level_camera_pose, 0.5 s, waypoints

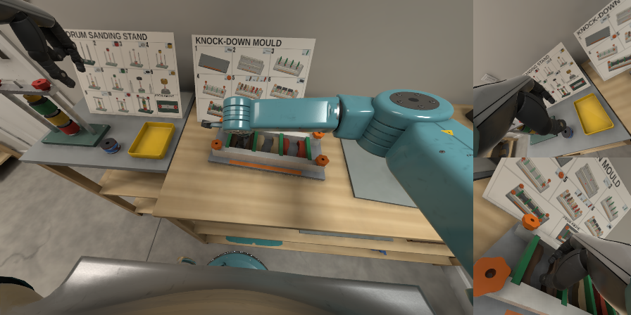R 27 425 368, 0 100 0, 37 0 93, 16, tips 15 25 124, 16 69 126, 6 43 74. L -335 167 327, 0 100 1, 18 1 -98, 26, tips 15 -18 124, 15 -76 125, 6 -43 74. Base. Camera 1292, 0 82 57, 100 0 0
R507606342500600500537500593016t500500500i500500500m500500500 L416542332500600501518501402026t500500500i500500500m500500500 B500500500

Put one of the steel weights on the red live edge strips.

R507597342500600500537500593017t500499500i500501500 Li499500500m500500499
